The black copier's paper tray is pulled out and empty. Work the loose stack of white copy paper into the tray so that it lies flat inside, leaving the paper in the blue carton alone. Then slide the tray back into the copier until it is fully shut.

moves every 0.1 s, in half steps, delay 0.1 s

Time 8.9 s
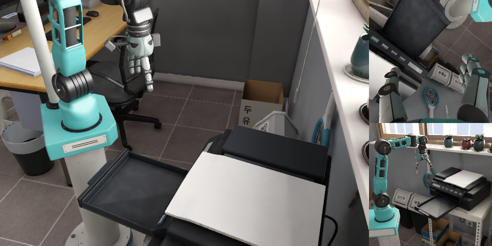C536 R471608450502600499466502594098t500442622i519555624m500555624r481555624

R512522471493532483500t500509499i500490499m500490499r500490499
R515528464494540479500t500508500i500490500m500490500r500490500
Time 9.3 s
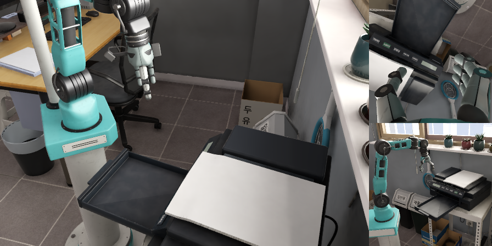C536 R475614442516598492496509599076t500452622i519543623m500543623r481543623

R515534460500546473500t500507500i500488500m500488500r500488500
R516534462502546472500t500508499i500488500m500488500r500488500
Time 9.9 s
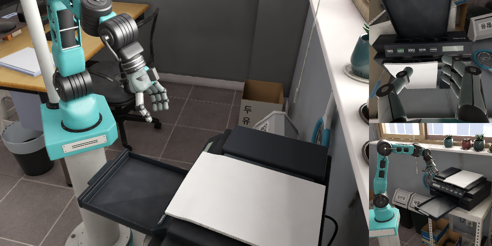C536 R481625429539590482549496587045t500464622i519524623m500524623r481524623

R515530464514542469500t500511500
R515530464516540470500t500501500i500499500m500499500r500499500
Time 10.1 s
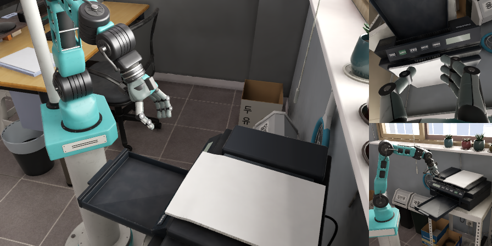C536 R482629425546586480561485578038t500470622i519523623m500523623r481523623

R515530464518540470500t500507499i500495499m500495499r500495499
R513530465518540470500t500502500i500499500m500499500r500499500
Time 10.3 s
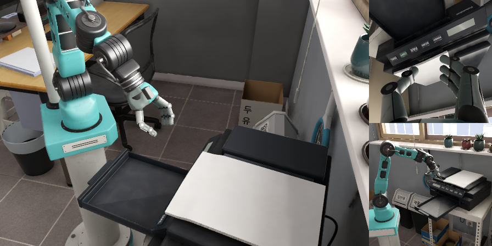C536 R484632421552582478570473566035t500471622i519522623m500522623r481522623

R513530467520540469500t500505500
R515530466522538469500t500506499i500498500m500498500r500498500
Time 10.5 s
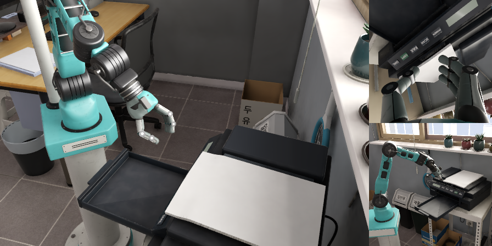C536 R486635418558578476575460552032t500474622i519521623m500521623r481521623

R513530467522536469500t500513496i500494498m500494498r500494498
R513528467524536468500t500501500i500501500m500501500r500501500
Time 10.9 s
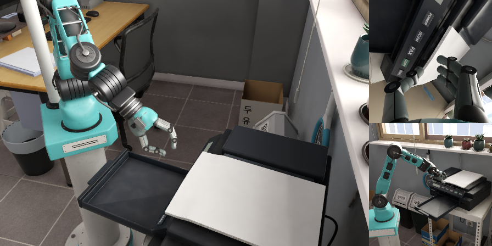C536 R489642410569567472573434520025t500479621i519519623m500519623r481519623

R514528469526532467500
R514526471526532467500
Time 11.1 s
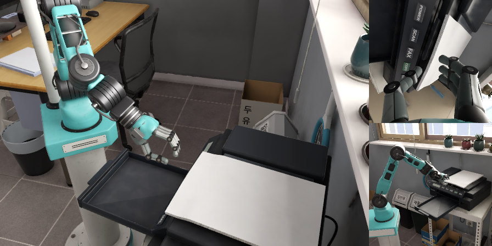C536 R491645407573561469566425505029t500477621i519521623m500521623r481521623

R511524472523528472500
R508520479520522475500
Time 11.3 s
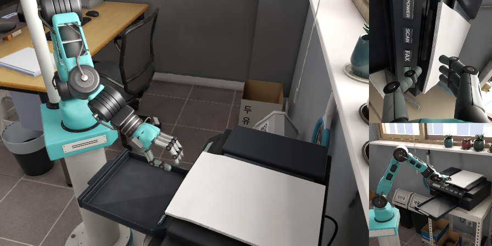C536 R492647403575556466557418490029t500477621i519521623m500521623r481521623

R506514484515516481500
R505510488509512489500
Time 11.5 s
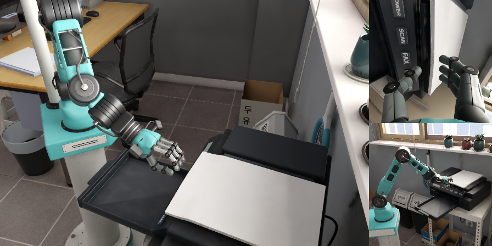C536 R493649402577553465549415481030t500477621i519521623m500521623r481521623

R502504493505506494500
R502502499
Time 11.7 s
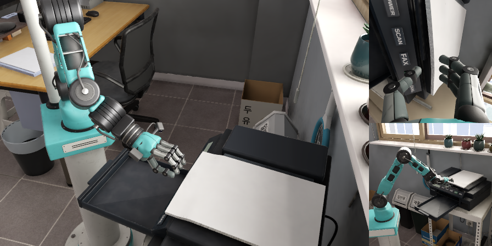C536 R493650401578552464547414478030t500477622i519521623m500521623r481521623

hold
hold
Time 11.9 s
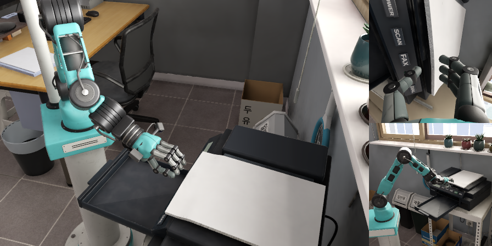C536 R494650401578551464547414478030t500477622i519521623m500521623r481521623

R502502499
R510504493t500503500i500497500m500497500r500497500
R521508488t500504500i500496500m500496500r500496500
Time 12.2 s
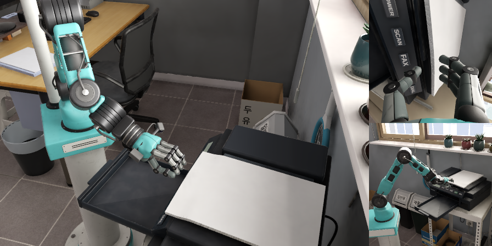C536 R494650401578551464547414478029t500477622i519521623m500521623r481521623

R527508486t500504500
R528506488i500499500m500499500r500499500
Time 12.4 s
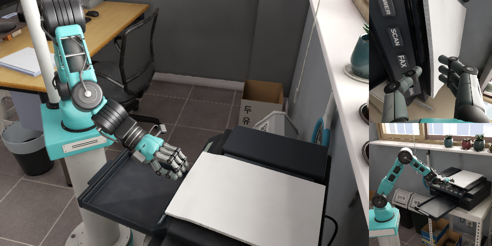C536 R497651399578552464547414478025t500479621i519519623m500519623r481519623

R520504490t500510497i500495499m500495499r500495499
R514500492t500500501i500501500m500501500r500501500
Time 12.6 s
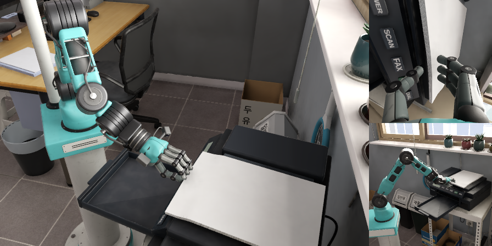C536 R500652398578552464547414478022t500481621i519518623m500518623r481518623

R513496494t500506498i500497499m500497499r500497499
R512496497t500498502i500501501m500501501r500501501
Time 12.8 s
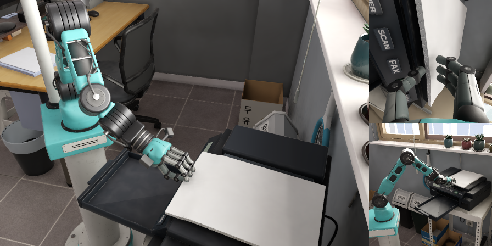C536 R501651397578552464547414478018t500483621i519516623m500516623r481516623

R513494494t500498501
R514494492t500497501
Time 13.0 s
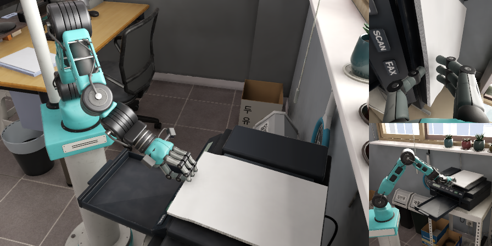C536 R502651396578552464547414478018t500483621i519516623m500516623r481516623

R517496493
R517496493
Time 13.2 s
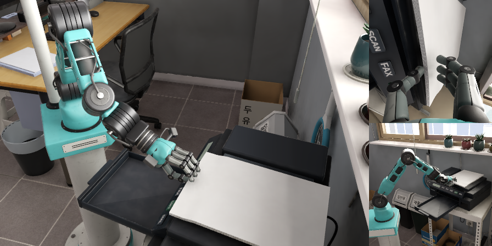C536 R504650396578552464547414478021t500481622i519517623m500517623r481517623

hold
hold
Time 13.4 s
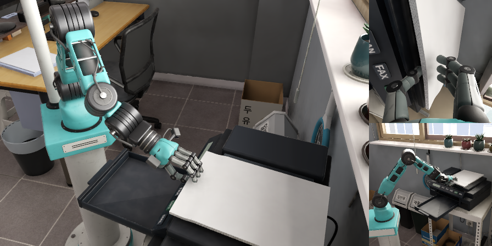C536 R506650395578552464547414478022t500480622i519517623m500517623r481517623

R500498500t500501500
hold
Rt500502500
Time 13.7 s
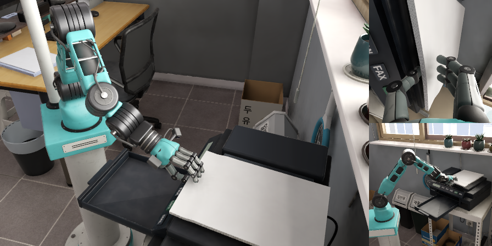C536 R506650395578552464547414478022t500480622i519517623m500517623r481517623

hold
R503500497
R509502495t500502499
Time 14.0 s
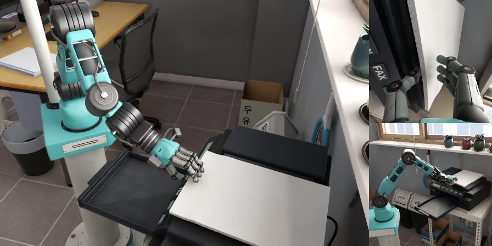C536 R506650395578552464547414478022t500481622i519517623m500517623r481517623

R513502494t500502499
R513502494
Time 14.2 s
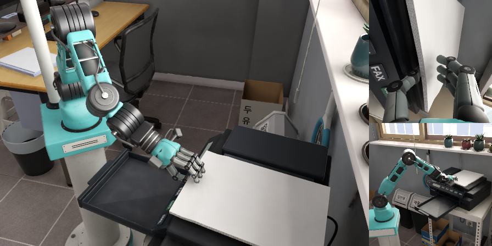C536 R507650394578552464547414478021t500481622i519517623m500517623r481517623

R509502495
hold
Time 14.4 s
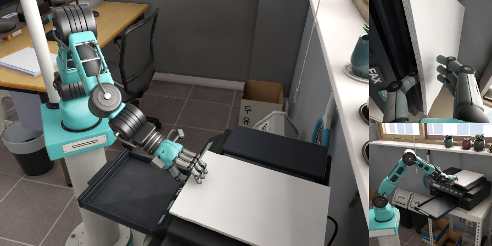C536 R508650394578552464547414478020t500482622i519517623m500517623r481517623

R502500499
hold
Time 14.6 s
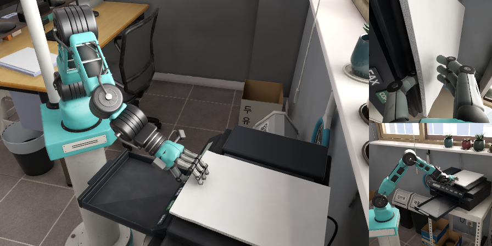C536 R509650393578552464547414478020t500482622i519517623m500517623r481517623

hold
Rt500500501i500496500m500496500r500496500
Rt500499500i500494500m500494500r500494500
hold
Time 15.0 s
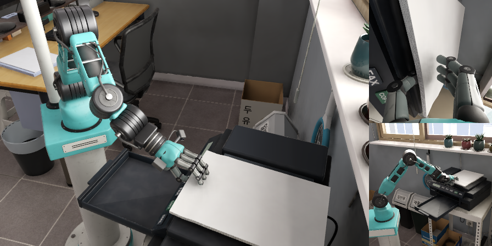C536 R509650393578552464547414478019t500482622i519516624m500516624r481516624

Ri500494500m500494500r500494500
Rt500501500i500494500m500494500r500494500
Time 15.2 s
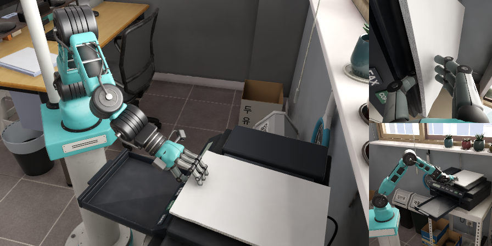C536 R509650393578552464547414478016t500481622i519512624m500512624r481512624

Rt500501500i500494500m500494500r500494500
Ri500494500m500494500r500494500
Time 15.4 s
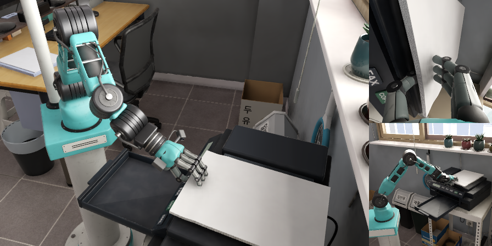C536 R509650393578552464547414478013t500481622i519509624m500509624r481509624

Rt500505499i500497499m500497499r500497499
Rt500514494i500494496m500494496r500494496
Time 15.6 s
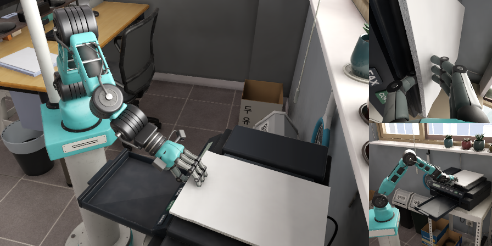C536 R509650393578551464547414478011t500481622i519507624m500506624r481506624

Rt500523489i500490494m500490494r500490494
R500494500t500523488i500489494m500489494r500489494
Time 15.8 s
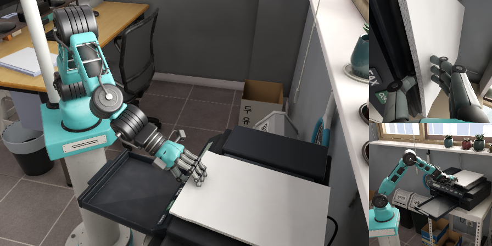C536 R509650393578551463547414478007t500484621i519506623m500506623r481505623

R498484501501500502500t500521490i500488495m500489495r500489495
R496468501501500504500
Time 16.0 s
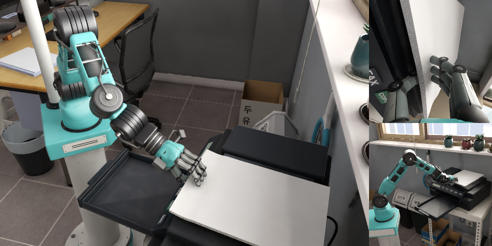C536 R509649393578551463547414478005t500485620i519506622m500505622r481505622

R497448503504500505500
R495424504504500507500i500488494
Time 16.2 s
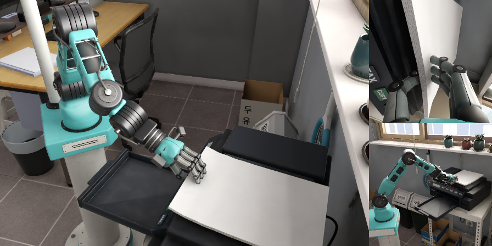C536 R508645394577553464548415477005t500486620i519506623m500505623r481505622

R493410504503500510500
R491398505503500510500m500488494r500488494
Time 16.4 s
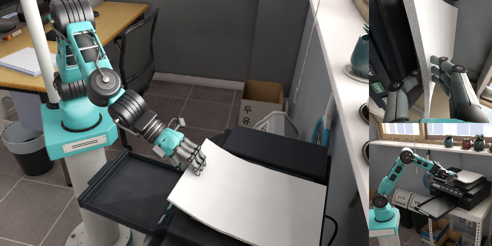C536 R508636394575556465550417476004t500487620i519506623m500505623r481505623

R489396505505500509500
R485398506505500509500
